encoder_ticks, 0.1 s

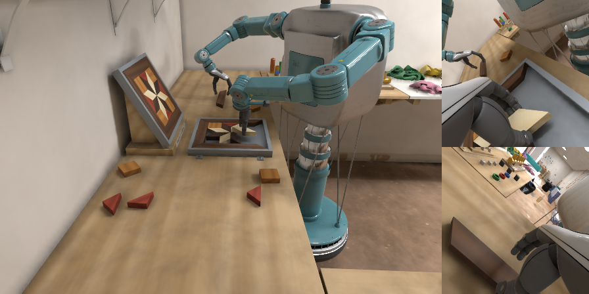R joints 42 87 -62 94 108 -93 -145, 253 -493 45, 0 0 -100, -85 53 0, 52, tips 15 13 125, 21 80 125, 4 81 126. L joints 79 22 -92 87 106 -60 -65, 409 3 53, 0 -1 -100, 50 87 0, 36, tips 15 -20 125, 21 -70 126, 4 -71 125. Torso joints 298. Base. Camera 959 889 519, -40 -79 -47, -89 45 0
2522,3037,1345,3117,3275,995,394,52,15,13,125,21,80,125,4,81,126,2944,2300,1003,3041,3259,1360,1310,36,15,-20,125,21,-70,126,4,-71,125,298,0,0,2048

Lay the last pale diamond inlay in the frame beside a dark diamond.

2522,3037,1345,3117,3275,995,394,52,15,14,125,21,81,125,4,80,126,2945,2294,1000,3033,3257,1358,1321,21,16,-34,122,21,-60,124,4,-67,124,298,0,0,2048
